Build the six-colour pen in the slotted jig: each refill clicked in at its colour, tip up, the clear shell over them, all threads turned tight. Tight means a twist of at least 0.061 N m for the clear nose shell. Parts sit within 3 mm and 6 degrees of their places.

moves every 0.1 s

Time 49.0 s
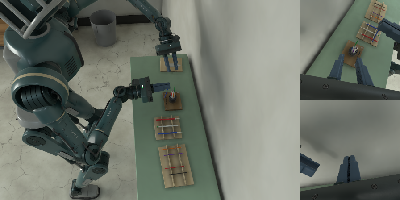C552 R521740460599487511511499401002e435756386 L525747489522575437406500467027e457682567

R502497531502502484500
R507500526502502487500
R510503517501501492500
R509503508
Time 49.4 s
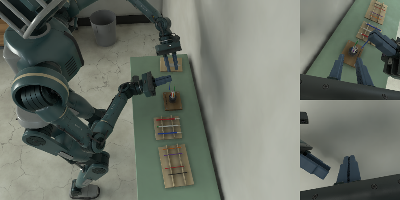C552 R523740471595468508508500400002e439757398 L525747489522575437406500467027e457682567

R506502502
hold
hold
hold
R502501500
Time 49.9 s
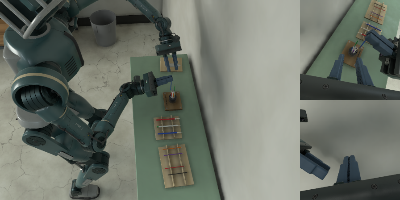C552 R524741472594468508508500400002e440756399 L525746489522575437406500467027e457682567

R504501500
R505501501
R506501501
R506502501
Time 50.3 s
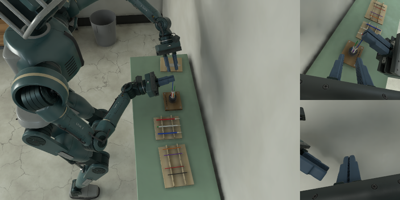C552 R527741472594468508508500400002e441756400 L525747489522575437406500467027e457682567

R506502500
R505502500
R504502501
R502503501
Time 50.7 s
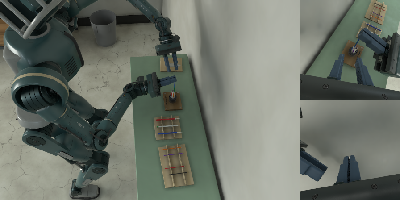C552 R528742472594468508508500400002e442755401 L525747489522575437406500467027e457682567

R501503500
R500504500
R500505500
R500505500
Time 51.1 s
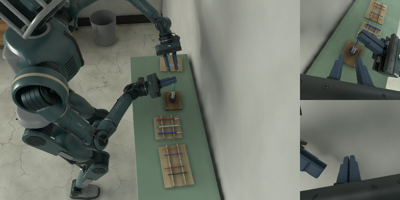C552 R529744472594468508508500400002e442755401 L525747489522575437406500467027e457682567

R500505500
R500505500
R500505500
R500505500
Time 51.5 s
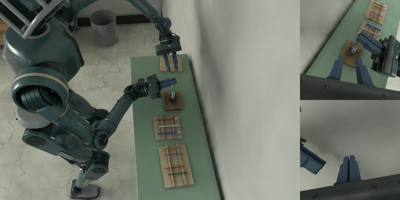C552 R529746472594468508508500400002e442755401 L525747489522575437406500467027e457682567

R500504500500500500523
hold
R500501500
hold
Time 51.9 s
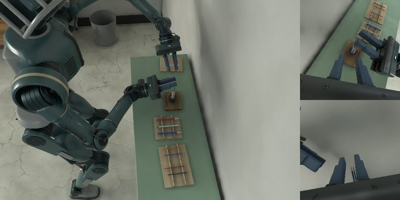C552 R529747472594468508508500400025e442755402 L525747489522575437406500467027e457682567

hold
hold
hold
hold
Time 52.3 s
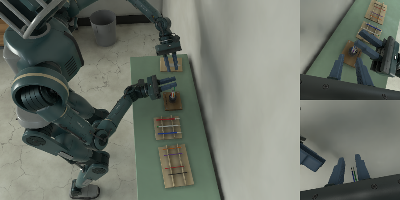C552 R529747472594468508508500400025e442755402 L525747489522575437406500467027e457682567

hold
R500500499
R499500496
R499500494
